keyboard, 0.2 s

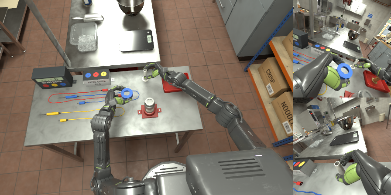R -15 926 610, -83 56 0, 0 -1 100, 32, tips 15 23 125, 24 71 125, 7 70 125, -10 41 66, -21 39 59. L -112 822 421, 67 58 46, 57 -1 -82, 50, tips 16 -14 124, 24 -78 125, 7 -79 125, -10 -43 55, -22 -42 51. Base. Camera 995, -1 90 44, 100 1 0

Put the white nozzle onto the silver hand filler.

R> x9 thumb 0 3 0 index 0 -3 0 middle 0 -3 0 L> x15
